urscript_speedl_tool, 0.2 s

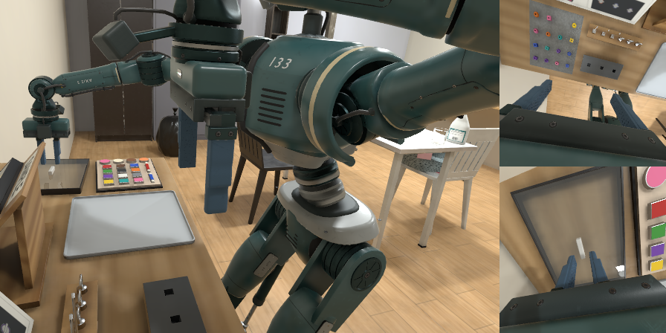R -552 393 984, 0 100 -1, 95 0 30, 26. L -41 146 355, 0 100 0, -37 0 93, 110. Base. Camera 455, 3 34 94, 100 -9 0

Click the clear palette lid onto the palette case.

speedl(in_tool([0.019, -0.001, 0.025, 0.00, 0.00, 0.00]), a=5) # right
rq_move(195) # right
speedl(in_tool([0.000, 0.000, 0.000, 0.00, 0.00, 0.00]), a=5) # left
rq_move(0) # left
set_base([0.000, 0.000, 0.00])
